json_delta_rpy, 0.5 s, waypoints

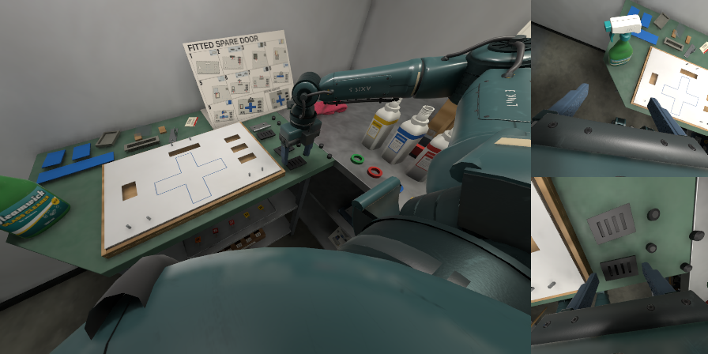R 405 -342 28, -1 0 -100, -4 -100 0, 77. L 396 302 309, 46 7 -88, 14 -99 -1, 105. Base. Head -31 49. Camera 96 -40 417, 56 -34 -76, -52 -86 0

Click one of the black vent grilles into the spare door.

{"right": {"position": {"x": -0.3, "y": 0.0, "z": -17.1}, "rotation": {"roll": 0.0, "pitch": -0.1, "yaw": 0.0}}, "left": {"position": {"x": -0.2, "y": 0.0, "z": 0.1}}, "base": {"forward": 0.1, "left": -0.1, "turn_left": 0.0}}
